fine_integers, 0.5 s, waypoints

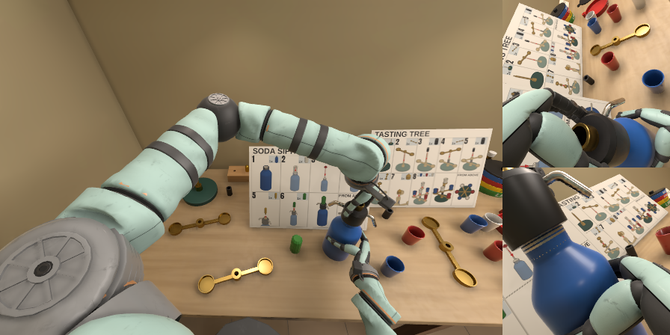R 497 16 96, 44 86 -24, 89 -45 1, 76, tips 15 -5 104, 19 84 103, 6 83 106. L 497 8 218, -18 8 -98, -89 40 20, 69, tips 13 1 105, 17 -79 107, 3 -81 106. Base. Head 34 38. Camera 94 49 646, 61 44 -66, 56 -83 -4
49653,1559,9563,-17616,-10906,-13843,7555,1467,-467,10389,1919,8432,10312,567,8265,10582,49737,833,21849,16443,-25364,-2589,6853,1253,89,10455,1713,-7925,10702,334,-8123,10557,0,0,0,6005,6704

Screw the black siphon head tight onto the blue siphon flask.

49736,1547,9048,-17627,-10833,-13787,6055,1087,3947,9889,1687,5438,10409,462,5365,10176,49827,794,21301,16438,-25370,-2581,6929,1251,163,10467,1818,-8222,10560,334,-8041,10551,-10,10,6,6003,6704
